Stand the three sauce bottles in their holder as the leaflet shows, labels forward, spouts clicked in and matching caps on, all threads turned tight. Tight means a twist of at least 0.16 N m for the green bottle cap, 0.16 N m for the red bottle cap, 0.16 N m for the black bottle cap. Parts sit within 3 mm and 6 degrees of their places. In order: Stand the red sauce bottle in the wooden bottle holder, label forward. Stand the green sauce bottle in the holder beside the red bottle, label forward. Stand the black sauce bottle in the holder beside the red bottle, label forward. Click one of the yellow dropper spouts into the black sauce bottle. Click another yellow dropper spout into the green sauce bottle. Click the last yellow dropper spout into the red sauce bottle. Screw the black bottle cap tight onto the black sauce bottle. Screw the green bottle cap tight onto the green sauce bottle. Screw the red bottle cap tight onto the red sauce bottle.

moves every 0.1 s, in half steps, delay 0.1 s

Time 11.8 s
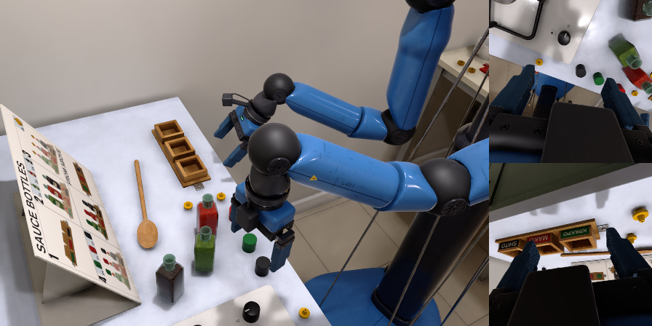C543 R502705476446584493527510404094e611675477 L519666372500600500435500576094e594633383

hold
R497496493513480505500
R492490482536450512500
R490486473551432518500
R488486471557426519500
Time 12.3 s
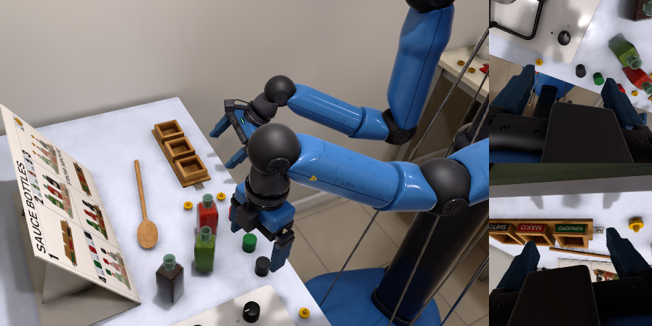C543 R501704474443582495549528417094e612675477 L519667372500600500435500576094e594633383

R488486471560426517500
R488486471562428518500
R488486473564430516500
R488484473566432515500
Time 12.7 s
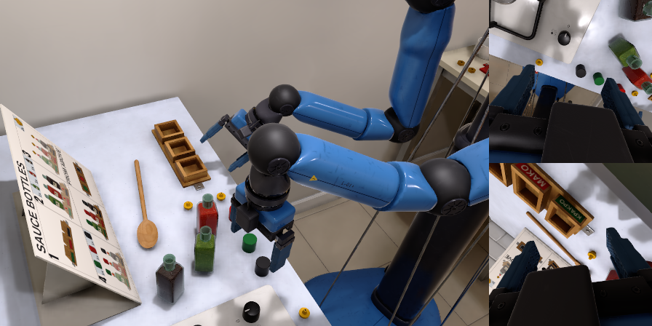C543 R498701467434575497574563475094e614674479 L519667372500600500435500576094e594633383

R488484471568434515500
R488486471571436514500
R488486473573436512500
R488484473573438512500
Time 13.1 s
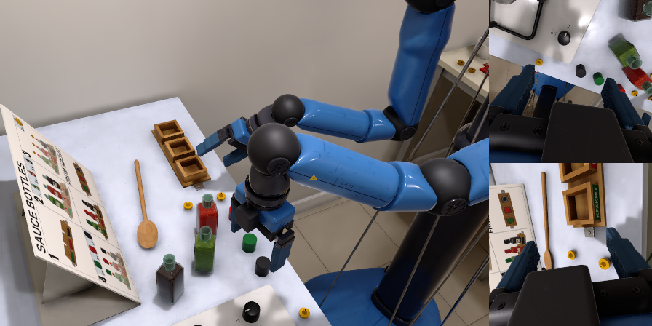C543 R495697461427568501561564547094e614674480 L519667372500600500435500576094e594633383

R490486473575442511500
R490486473578444509500
R489486475572450508500
R491488477562458506500
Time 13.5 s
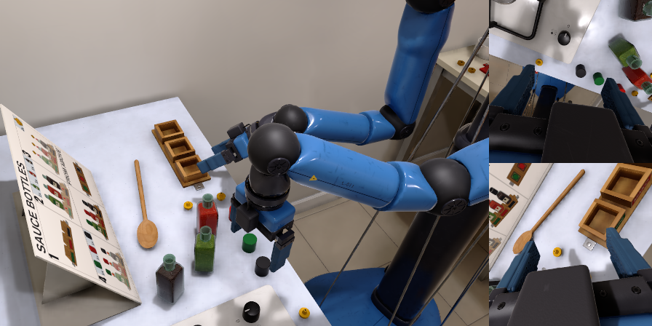C543 R493694455421561505525525594094e612675482 L519667372500600500435500576094e594633383

R493492484542472503500
R497496493518488502500
hold
hold
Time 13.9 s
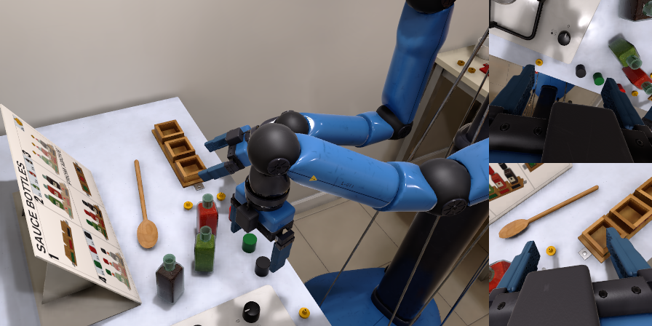C543 R491693452418557507508499600094e610675482 L519667372500600500435500576094e594633383

R526500483498496500500
R551502462498492500500
R565504447498486498500 L502498500
R569506440500480498478
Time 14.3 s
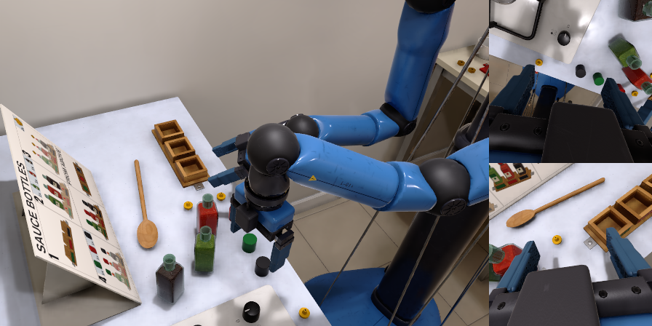C543 R499694447418558503503500600094e614674485 L519667372500600500435500576094e594633383

R564512432500478498500
R555516428498476498500
R531520427499476496500
R509524434499478496500
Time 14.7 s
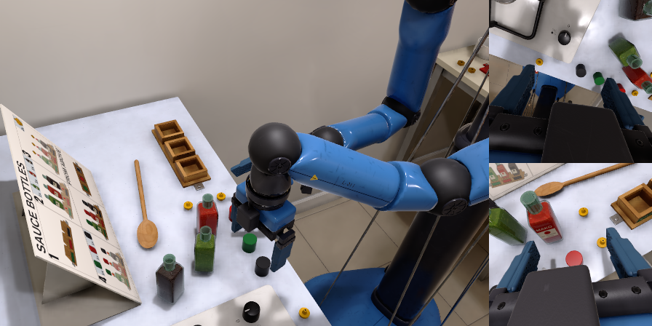C543 R512696432420559489487500599090e617673492 L519666372500600500435500576094e594633383

R488522452500484498500
R479516473
R486508489
R495502497498498500500
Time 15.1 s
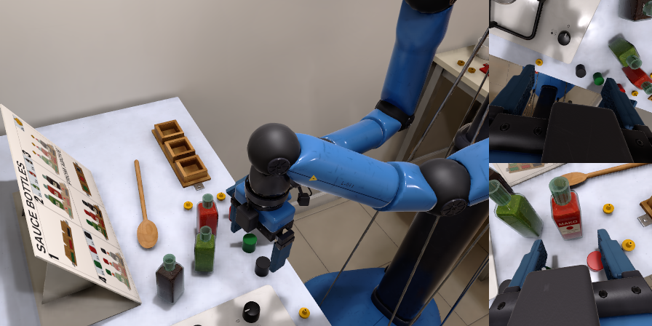C543 R509700423422560482478500598072e613674489 L519667372500600500435500576094e594633383

hold
hold
hold
hold
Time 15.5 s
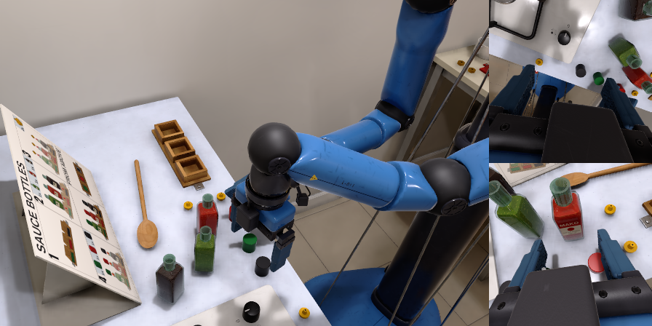C543 R509700423422560481477501597072e613674488 L519666372500600500435500576094e594633383

R477512495
R451524489
R440528485
R440526485502500498487
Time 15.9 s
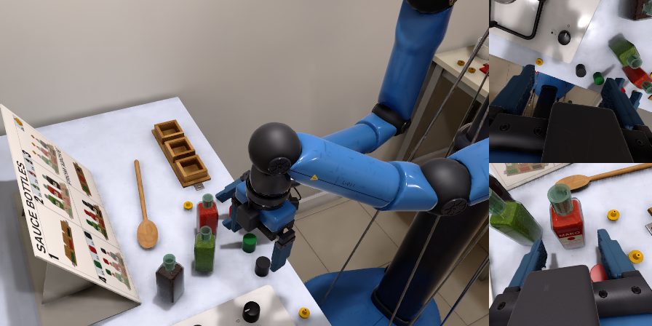C543 R502704421422560481477501597072e610675485 L519666372500600500435500576094e594633383

R445522488
R455518490500500500500
R475510494
hold
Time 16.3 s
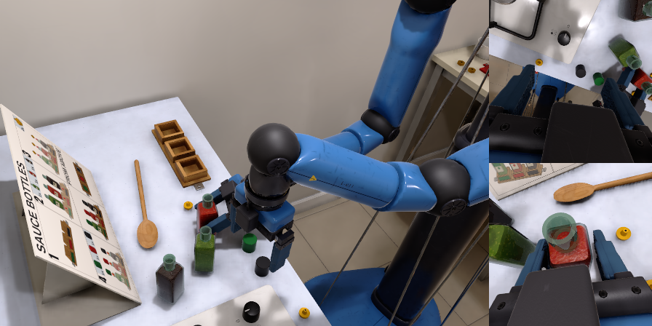C543 R491709419423561482477500597059e601675478 L519667372500600500435500576094e594633383

hold
R502498500500500500460
R500500500500500500460
R500500500500500500460
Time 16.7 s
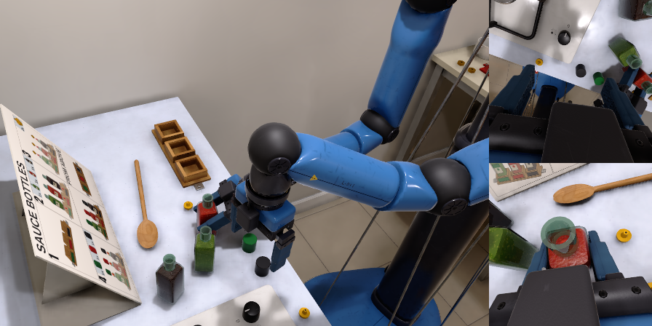C543 R491709419423561482477500597048e600675477 L519666372500600500435500576094e594633383

R500500500500500500490
R500500500500500500490
R500500500500500500490
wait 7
R500472500
R498444508
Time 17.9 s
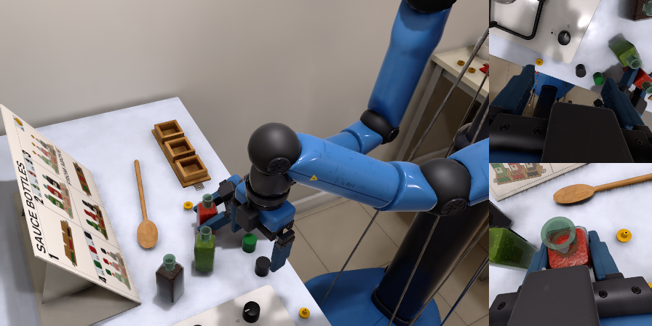C543 R491709419423561482477500597048e600675477 L519666372500600500435500576094e594633383

R489430532500496500500
R482434562500492500500
R475444585500492502500
R470456598500490502500
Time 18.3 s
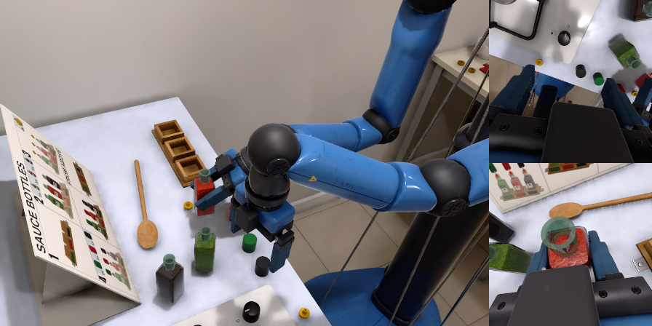C543 R487694431424561478472500596048e602675478 L519666372500600500435500576094e594633383

R469468602500488502500
R469478604500486500500
R469486604500486500500
R469492604502488500500
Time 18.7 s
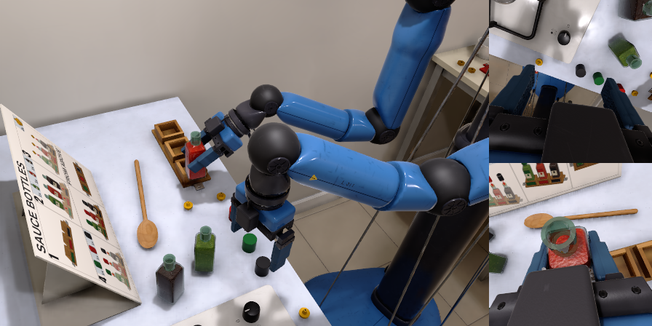C543 R480688454426560469462501593048e600675477 L519666372500600500435500576094e594633383

R467506603502490500500
R463514602500490500500
R464522595500492500500
R469526583502496500500
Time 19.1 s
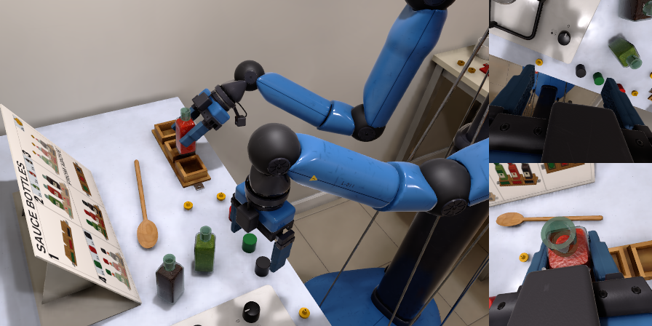C543 R472692476429560464455501589048e590675480 L519666372500600500435500576094e594633383

R479530559502498500500
R488528534
R497516516500500500500
hold
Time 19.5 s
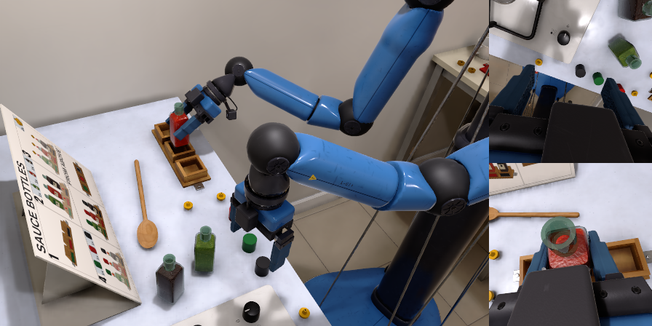C543 R468698485429561463454500589048e585674482 L519667372500600500435500576094e594633383

hold
hold
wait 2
R502510500
R502522502
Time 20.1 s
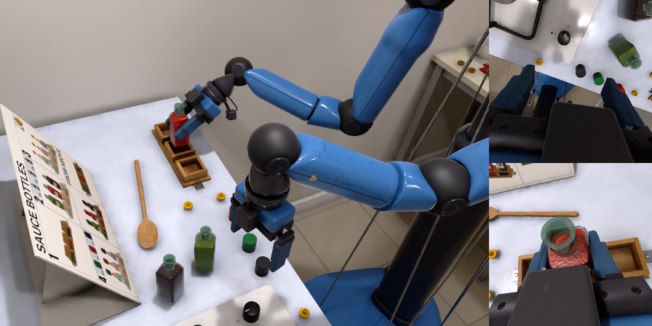C543 R468698485430561463454500589048e585674482 L519666372500600500435500576094e594633383

R502528502
R502528500
R502526500
R502522500
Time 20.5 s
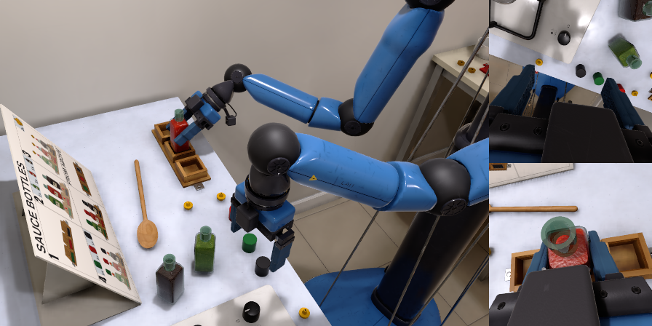C543 R468704485430561463454500589048e586674482 L519666372500600500435500576094e594633383

R502512500
R502502500
hold
R502500500500500500500
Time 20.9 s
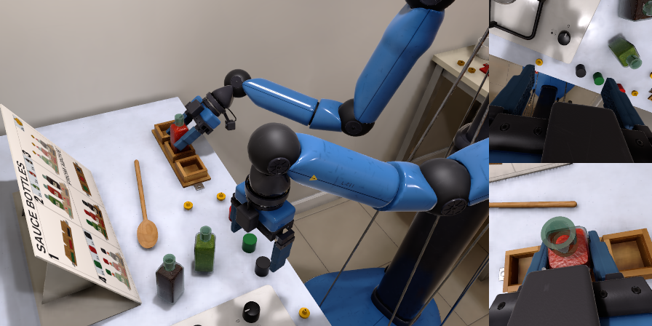C543 R468707485429560463454500589048e586674482 L519666372500600500435500576094e594633383

R502502500500500500518
hold
hold
hold
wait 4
